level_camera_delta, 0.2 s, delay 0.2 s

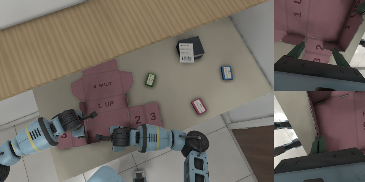R -110 1007 2, -26 97 -3, -19 -2 98, 3. L -257 979 67, 0 100 -3, 19 -2 -98, 94. Base. Camera 1069, 1 97 24, 100 -1 0

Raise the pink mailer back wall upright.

R500507501500501499498 L481504585502499500502 B500500500
